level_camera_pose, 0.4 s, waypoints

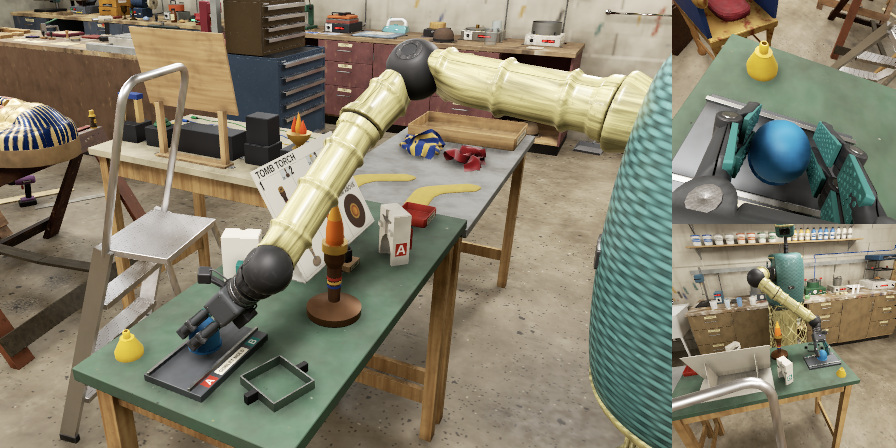R -255 661 967, -62 73 30, 43 0 90, 59. Camera 733, 0 41 91, 100 -1 0
R436665492438573530543500590059

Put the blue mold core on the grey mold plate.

R436668492438573530543500590047
